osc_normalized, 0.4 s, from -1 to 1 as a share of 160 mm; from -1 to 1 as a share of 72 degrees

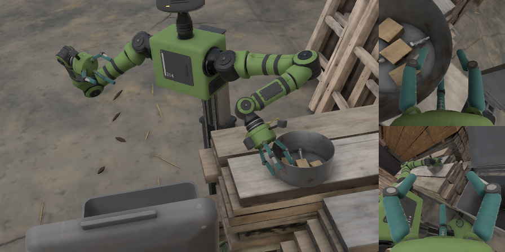R 408 -90 1348, 4 99 -12, 100 -4 -1, 102. L 335 580 1141, 29 75 -59, 73 23 64, 66. Camera 1444 1189 2194, -62 -55 -57, -60 79 -10

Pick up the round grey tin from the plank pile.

[0.000, 0.000, 0.000, 0.000, 0.000, 0.000, -1.00, 0.000, 0.001, -0.002, -0.001, 0.006, 0.002, 0.48]
